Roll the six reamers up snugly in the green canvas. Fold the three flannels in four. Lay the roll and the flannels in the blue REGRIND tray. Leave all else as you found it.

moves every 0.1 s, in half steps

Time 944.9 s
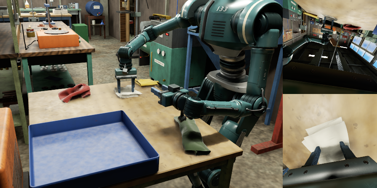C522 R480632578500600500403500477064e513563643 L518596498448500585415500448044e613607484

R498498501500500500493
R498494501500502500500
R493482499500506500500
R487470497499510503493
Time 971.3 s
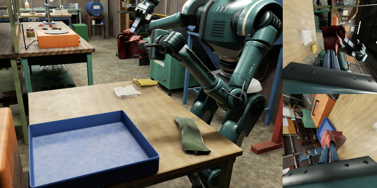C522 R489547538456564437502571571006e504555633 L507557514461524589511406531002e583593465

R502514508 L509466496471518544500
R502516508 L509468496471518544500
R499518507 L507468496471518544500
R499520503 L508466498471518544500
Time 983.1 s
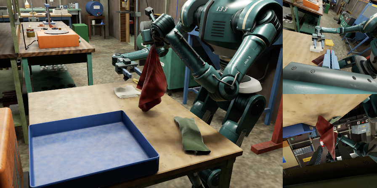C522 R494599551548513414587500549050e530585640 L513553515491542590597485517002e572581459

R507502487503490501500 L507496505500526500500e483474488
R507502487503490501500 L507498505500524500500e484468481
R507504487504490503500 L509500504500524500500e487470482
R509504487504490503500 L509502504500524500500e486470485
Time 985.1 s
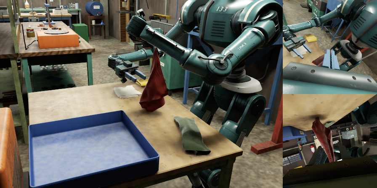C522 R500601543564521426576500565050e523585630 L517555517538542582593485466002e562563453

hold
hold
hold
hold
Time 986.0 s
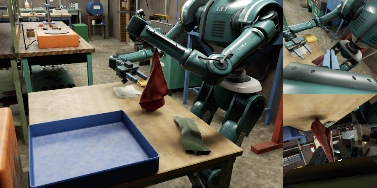C522 R501602542564521426576500566050e523586630 L517555517538542582593485466002e562563453

R523506479
R526508476
R529510474
R529510472
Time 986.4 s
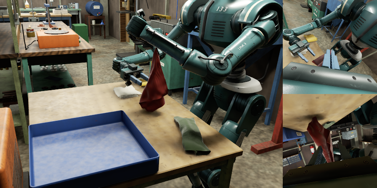C522 R507604536564521426576500566050e525588629 L517555517538542582593485466002e562563453

R526508471
R524508472
R522508473
R518506478
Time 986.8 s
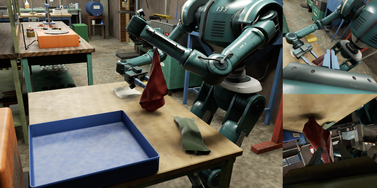C522 R511605531564521426576500566050e527590627 L517555517538542582593485466002e562563453

R511504486
hold
hold
R500500500
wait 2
R500500500500500500495
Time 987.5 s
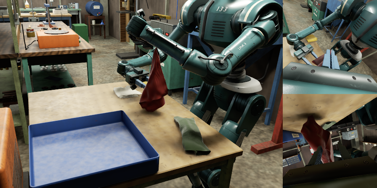C522 R513606529564521426576500565050e527591626 L517555517538542582593485466002e562563453

hold
R500500500500500500495
R500500500500500500495
R500500500500500500495
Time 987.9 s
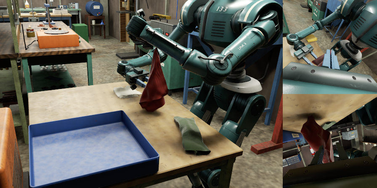C522 R513606529564521426576500565040e527591626 L517555517538542582593485466002e562563453

R500500500500500500495
R500500500500500500495
R500500500500500500495
R500500500500500500495
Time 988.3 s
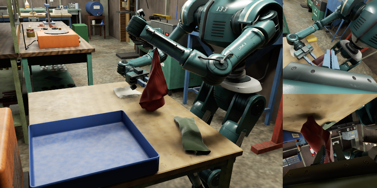C522 R513606529564521426576500565030e527591626 L517555517538542582593485466002e562563453

R500500500500500500495
R500500500500500500495
R500500500500500500495
R500500500500500500495
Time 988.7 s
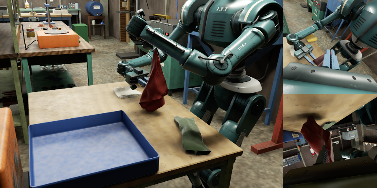C522 R513606529564521426576500565017e527591626 L517555517538542582593485466002e562563453

R500500500500500500495
R500500500500500500495
R500500500500500500495
R500500500500500500497
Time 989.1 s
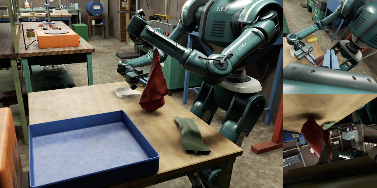C522 R513606529564521426576500565008e527591626 L517555517538542582593485466002e562563453

R500500500500500500497
hold
R500500500500500500497
hold
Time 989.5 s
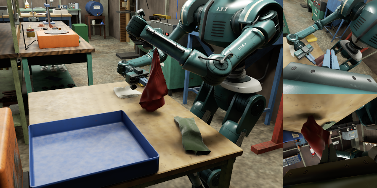C522 R513606529564521426576500565002e527591626 L517555517538542582593485466002e562563453

hold
hold
hold
R500500500500500500504
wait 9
R500498500
R499496503
R500490509504502503500 L504498498500494500500
R501484515506502504500 L507498496502490499500
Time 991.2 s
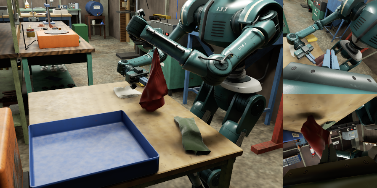C522 R513605530564521426576500565002e527590627 L518555518537542583593485466002e563563453

R502474521508504507500 L512498496504484498500e529510474
R501464529511506508500 L513496496504478498500
R502458535512508510500 L515496495504474500500
R501454538512508510500 L517496494504472500500
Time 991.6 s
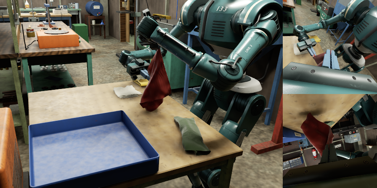C522 R513598536559531425579500562002e527586636 L521554517523540589597485481002e571566447

R502452539513508509500 L519498493504472498500
R501452538516508510500 L520500490505472497500
R503452537516510510500 L521502492506470499500
R504450534516510510500 L522506491504468500500
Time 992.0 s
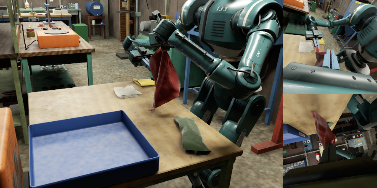C522 R513587544551544426583499556002e526577646 L525554515504537593599484502002e583571440

R504450534516510510500 L522508491504468500500
R504448534516510510500 L522510491505468502500
R505450531516510510500 L524512490507470501500
R505450529519510511500 L525512492507468501500
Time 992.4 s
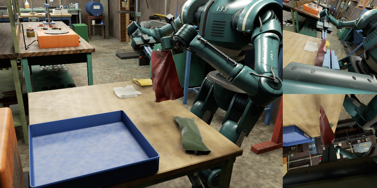C522 R515577551541556428587500549002e525566655 L530556513482533593596484524002e600573435

R508452525519510511500 L523514493505468502500e584494480
R509454522518510509500 L521516494505470502500e582486481
R510460520518508509500 L521518496505472502500e576486486
R508464516517508507500 L519516497504474500500
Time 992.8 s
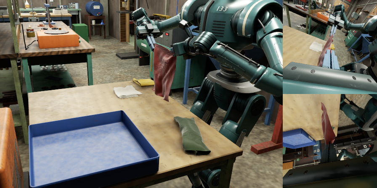C522 R517567556531568434590500543002e523557658 L535560513461529587588484545002e617572432

R506472513513506504500 L514512497503480501500
R504480509509504504500 L510510497501486502500
R503488505505502502500 L505506497500492500500
R499494503 L503504496500496500500
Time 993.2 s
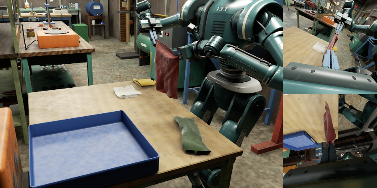C522 R518562558527574438592500540002e520554657 L537562513451527583583484554002e625569431

R498498501500500500500
hold
hold
hold
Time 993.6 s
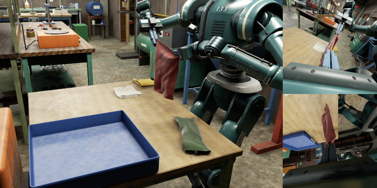C522 R518562558527574439592500539002e520554657 L537562513451527583582484554002e626569431

hold
hold
hold
hold
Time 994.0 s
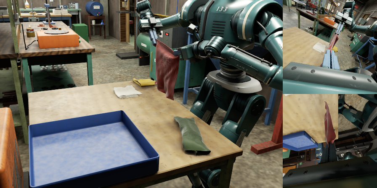C522 R518562558527574439592500539002e520554657 L537562513451527583582484554002e626569431

hold
hold
hold
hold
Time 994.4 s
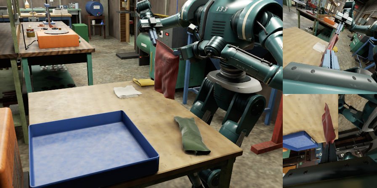C522 R518562558527574439592500539002e520554657 L537562513451527583582484554002e626569431

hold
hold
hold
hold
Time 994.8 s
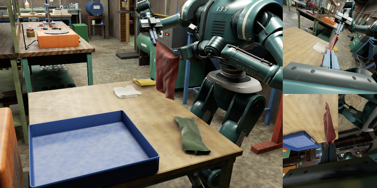C522 R518562558527574439592500539002e520554657 L537562513451527583582484554002e626569431

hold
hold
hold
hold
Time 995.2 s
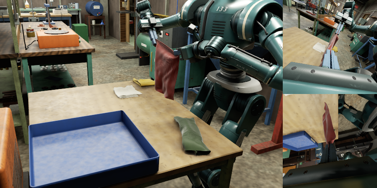C522 R518562558527574439592500539002e520554657 L537562513451527583582484554002e626569431

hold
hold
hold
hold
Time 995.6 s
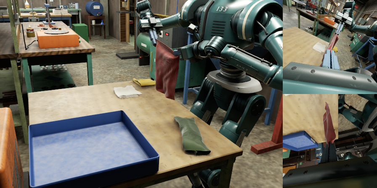C522 R518562558527574439592500539002e520554657 L537562513451527583582484554002e626569431

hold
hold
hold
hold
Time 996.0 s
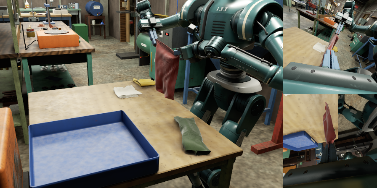C522 R518562558527574439592500539002e520554657 L537562513451527583582484554002e626569431

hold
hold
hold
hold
